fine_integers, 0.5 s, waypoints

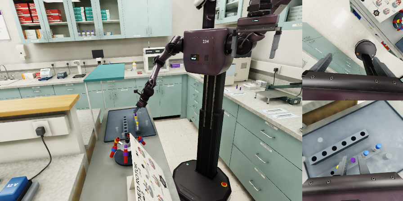R 331 -440 125, 29 -49 -82, -86 -50 0, 27. L 421 353 608, 0 0 -100, 0 -100 0, 110. Base. Camera 1098 518 684, -66 -66 -36, -70 72 -5
33136,-43951,12500,23780,-13643,7496,2711,42142,35274,60826,31410,-6,-32,11000,0,0,0

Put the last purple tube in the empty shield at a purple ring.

33279,-44034,9279,23786,-13641,7496,2711,42114,35284,60831,31407,-4,-15,11000,-2,1,-1
